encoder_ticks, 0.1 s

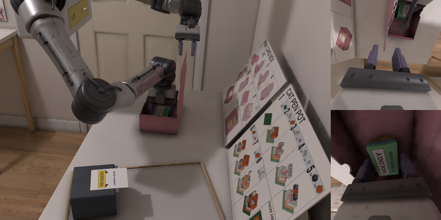R joints 45 37 -71 110 54 -91 -22, 426 -149 848, 0 0 -100, 100 -4 0, 66. L joints 67 30 -73 104 81 -75 -23, 498 31 1017, 1 -44 -90, -100 4 -2, 36. Torso joints 470. Base. Camera 547 -1200 1473, -9 86 -51, 99 12 3
2559,2470,1239,3296,2659,1009,1800,66,2815,2393,1222,3234,2971,1191,1783,36,470,0,0,2048

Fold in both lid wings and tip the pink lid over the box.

2574,2479,1253,3324,2685,983,1809,67,2816,2392,1222,3233,2971,1191,1783,36,470,0,0,2048
